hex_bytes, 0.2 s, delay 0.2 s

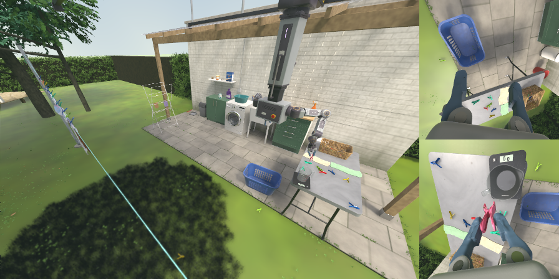R 1070 931 1162, 22 96 -19, -91 27 31, 17. L 807 858 1785, 27 95 13, 87 -30 39, 72. Base. Camera 2015, 0 53 85, 100 1 0

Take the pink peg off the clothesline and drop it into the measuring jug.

87586F959800800800FFF800800800800800800018800800800
